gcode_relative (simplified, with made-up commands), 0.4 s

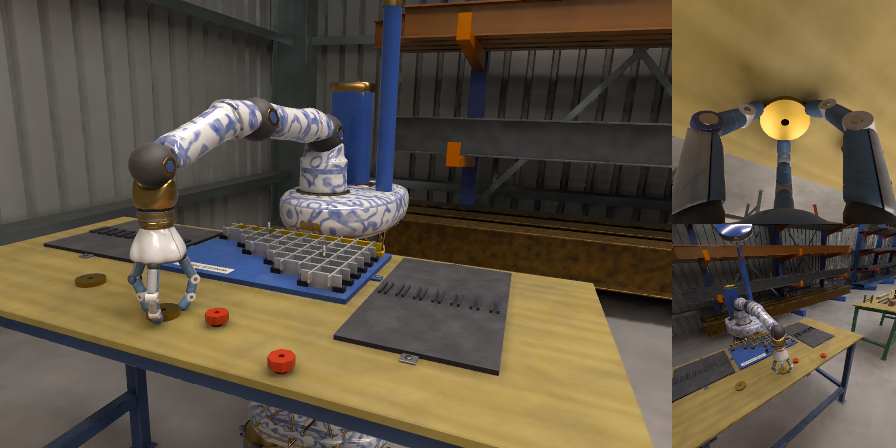R 713 -20 865, 0 0 -100, 1 100 0, 53, tips 0 -34 146, 30 17 146, -30 17 146. Base. Camera 1304 543 1207, -90 -36 -23, -38 93 3

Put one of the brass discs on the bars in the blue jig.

G91 G1 X0.0 Y0.0 Z0.0 A0.0 B0.0 C0.0 S35.3
M100 (thumb) 0.0 6.8 -2.6
M100 (index) -7.7 -5.0 -3.6
M100 (middle) 8.0 -4.7 -3.6
